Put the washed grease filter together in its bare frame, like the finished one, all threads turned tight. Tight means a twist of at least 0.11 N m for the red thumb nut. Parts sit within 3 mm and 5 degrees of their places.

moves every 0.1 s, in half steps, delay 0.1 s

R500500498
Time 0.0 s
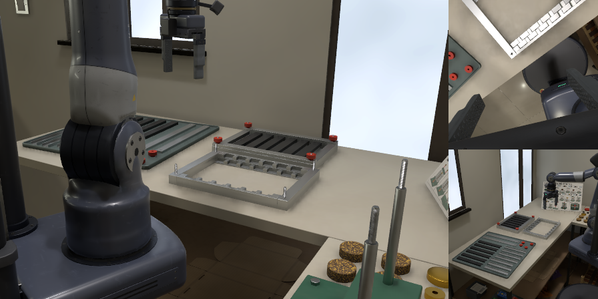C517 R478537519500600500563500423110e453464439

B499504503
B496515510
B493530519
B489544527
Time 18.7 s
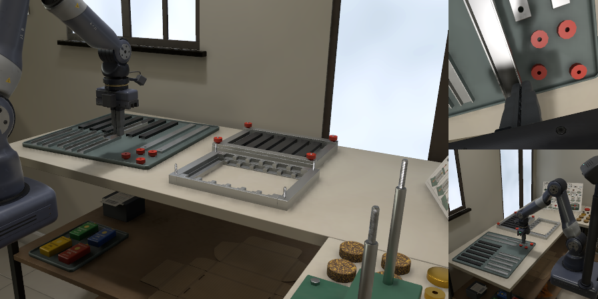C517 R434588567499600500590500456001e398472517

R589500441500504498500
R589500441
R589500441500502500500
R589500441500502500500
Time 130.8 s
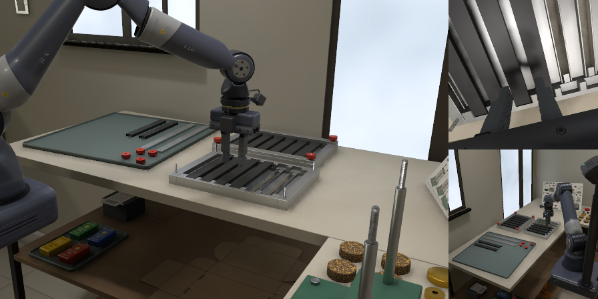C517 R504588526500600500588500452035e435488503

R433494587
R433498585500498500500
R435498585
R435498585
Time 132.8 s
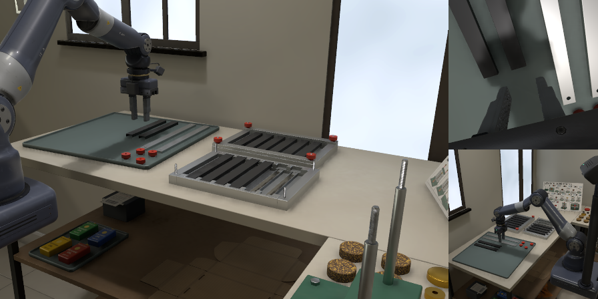C517 R434588617500600500590500457035e403493547

R459512552
R476514532
R490510512
hold
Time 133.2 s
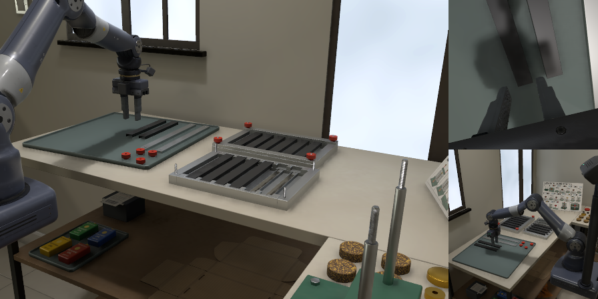C517 R428591625500600500590500457035e401498552

hold
hold
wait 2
R502496496
hold
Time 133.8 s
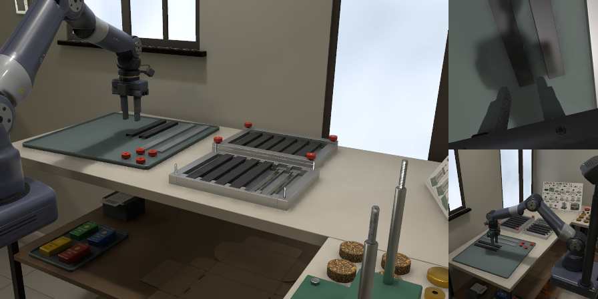C517 R428591625500600500590500457035e401498552

hold
hold
R508522514
R516546526500498500500
R512560520
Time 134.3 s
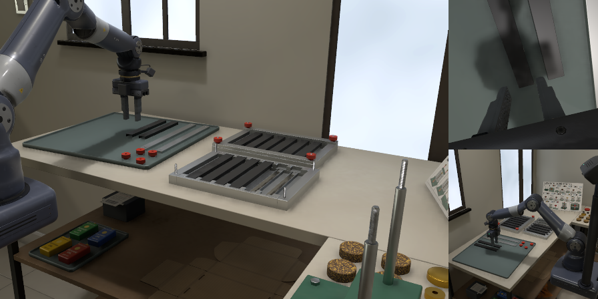C517 R429594627500600500590500457035e402502556

R506552508
R500532500
R500514498
hold
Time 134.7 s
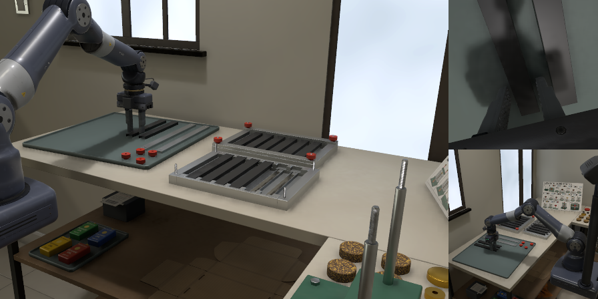C517 R430604629500600500591500458035e403507558

R500500498
R500498498500500500465
hold
hold
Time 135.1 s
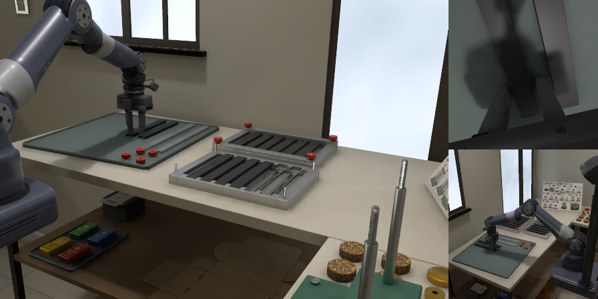C517 R430604629500600500591500458026e403507558

hold
hold
hold
R502476496
R504450492
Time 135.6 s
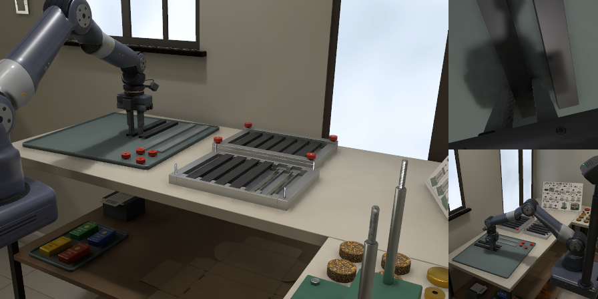C517 R430602629500600500591500458025e403506558

R518430474
R532428452
R551446433
R561472417500502500500
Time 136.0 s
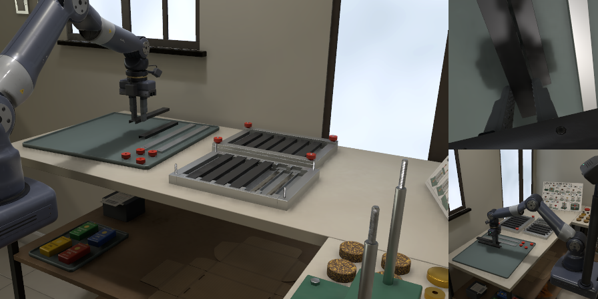C517 R439588618500600500591500458025e405496550

R567490409
R567496407500502500500
R567498409
R567498407
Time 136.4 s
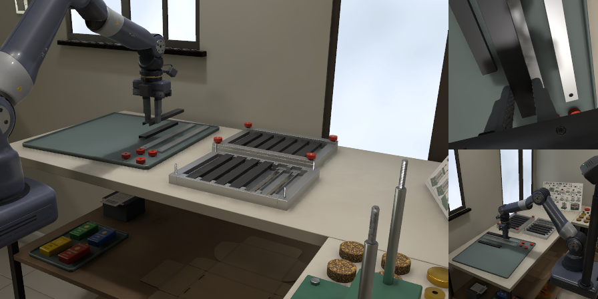C517 R454588599500600500590500456025e411489539

R567498407500502500500
R565498409
R565498409
R567498409500502500500
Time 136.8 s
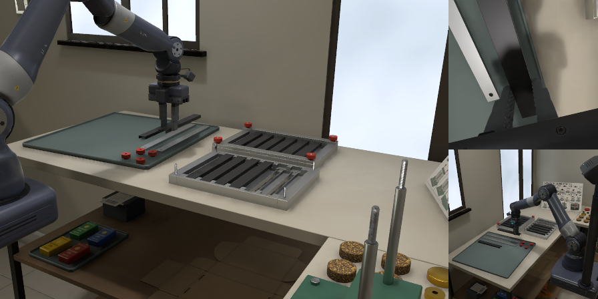C517 R468588579499600500590501456025e417486529

R567498407
R567498409498502498500
R565498411498502498500
R567498409
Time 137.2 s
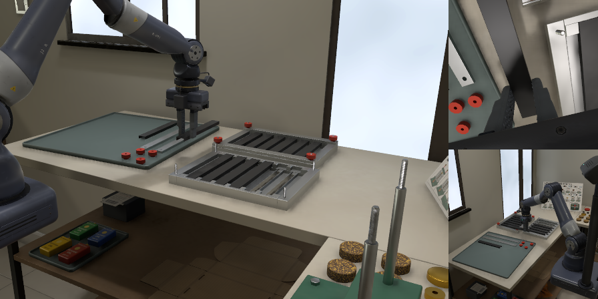C517 R481588562500600500589500454025e423485520

R567498407500502500500
R565500409
R565498411500502500500
R567498409
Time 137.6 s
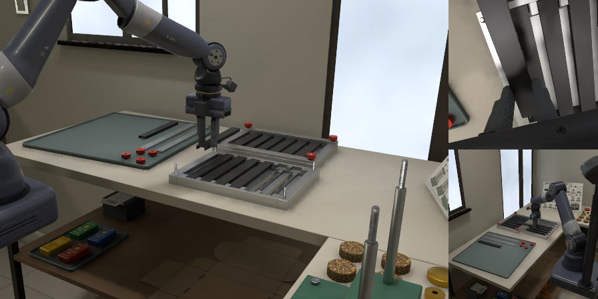C517 R498588540499600500588501453025e430487511

R567500409500502498500
R565500411500502498500
R563500411
R565502413500502500500
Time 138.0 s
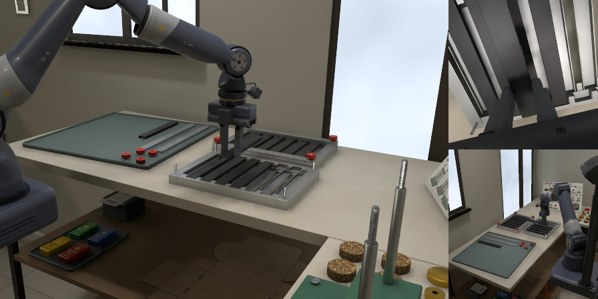C517 R511588523500600500588500452025e439491503

R559518419
R549534431
R530542456
R512540482
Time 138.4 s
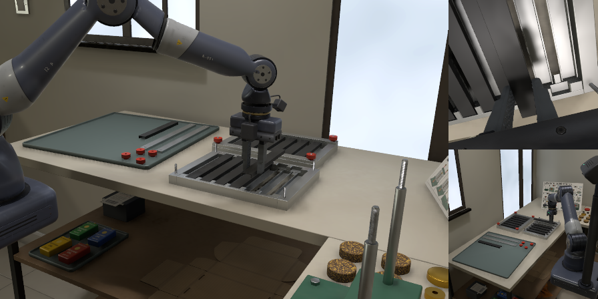C517 R522595509499600500587501452025e447499497

R502524496
hold
R498498500
hold
hold
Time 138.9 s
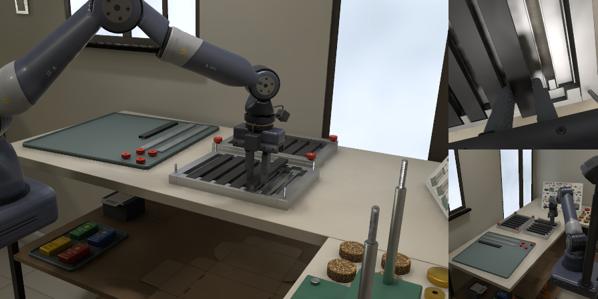C517 R522597508500600500587500452025e448500497

hold
R496498500
R496498502
R496498502
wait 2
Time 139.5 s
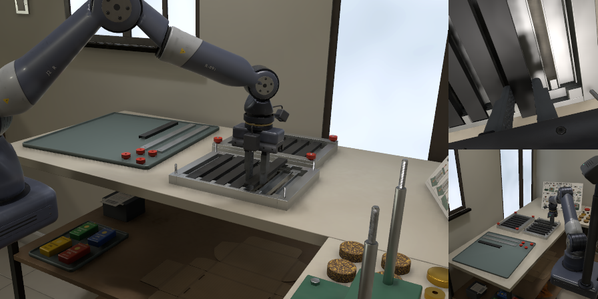C517 R522597509500600500587501452025e448500497

hold
R500500500
R500504500
R500508500
R498510500
R498510500
